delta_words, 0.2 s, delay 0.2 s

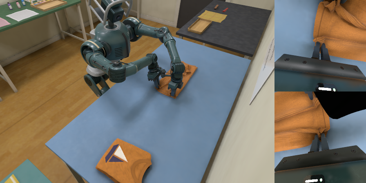R 141 826 895, 25 95 -18, -57 0 -82, 8. L 237 826 816, 0 100 -1, 57 1 82, 6. Base. Camera 1643, 0 70 71, 100 0 0

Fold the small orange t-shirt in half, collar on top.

R right 1 down 4 away 2 tipaway 0 close 1 L right 2 down 4 away 1 tipaway 1 open 1 B500500500
